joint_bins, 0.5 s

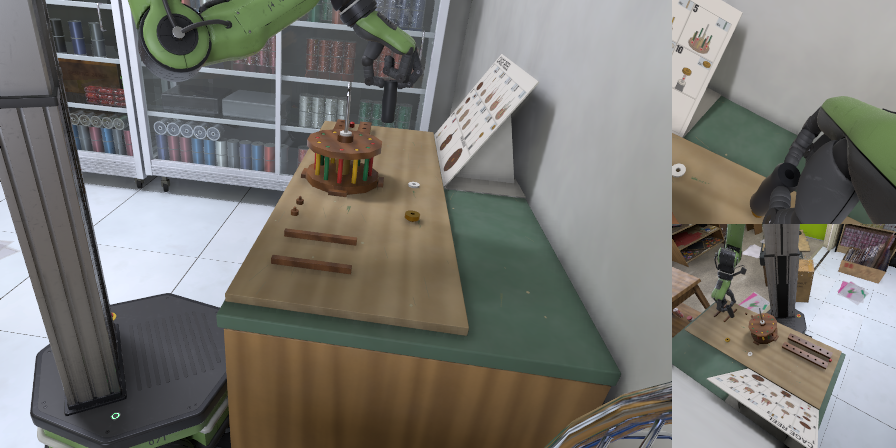R joints 2 22 118 -86 45, 485 -299 992, 11 5 -99, 79 -60 5, 11, tips 18 28 106, 18 64 108, 6 44 64, -10 42 58. Torso joints 840. Base. Camera 8 -1016 1169, 42 77 -48, 90 -44 7

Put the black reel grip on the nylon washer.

153 76 155 86 50 0 128 128 128 128 128 128 128 128 128 128 128 128 128 128 128 128
